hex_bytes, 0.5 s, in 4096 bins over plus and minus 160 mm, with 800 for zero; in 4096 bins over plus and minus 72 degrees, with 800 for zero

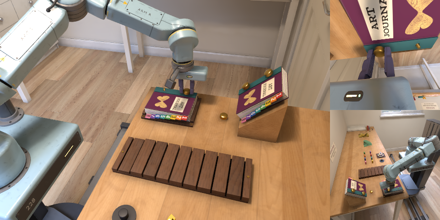R 30 552 725, 0 100 1, -97 0 24, 23. Base. Camera 611, -4 66 75, 100 6 0

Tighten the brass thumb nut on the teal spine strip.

7A77DC801801800C89FFF800800800
